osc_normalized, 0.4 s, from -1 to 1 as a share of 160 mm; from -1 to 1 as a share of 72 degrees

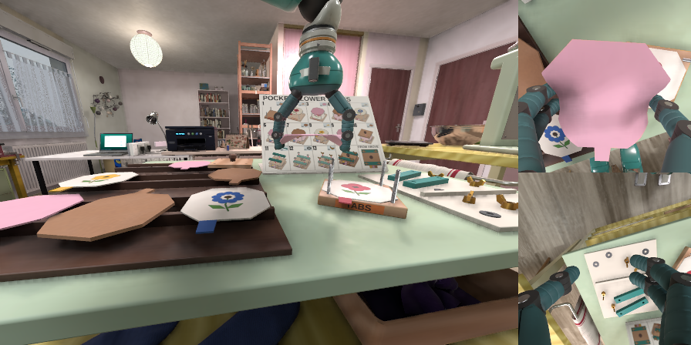R 404 -420 996, 0 0 -100, -1 100 0, 60, tips 0 -39 145, 12 38 146, -12 38 146. L 532 -58 905, 3 0 -100, -26 -97 -1, 105, tips 0 62 146, 12 -60 147, -12 -60 147. Base. Camera 184 9 924, 97 9 -23, 9 -100 0

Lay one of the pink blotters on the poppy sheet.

[0.000, 0.000, 0.000, 0.000, 0.000, 0.000, 0.04, 0.000, 0.000, 0.000, 0.000, 0.000, 0.000, 0.000, 0.000, 0.000, -0.134, -0.456, -0.050, -0.001, 0.003, -0.054, -0.65, 0.000, 0.000, 0.000, 0.000, 0.000, 0.000, 0.000, 0.000, 0.000, 0.000, 0.000, 0.000]
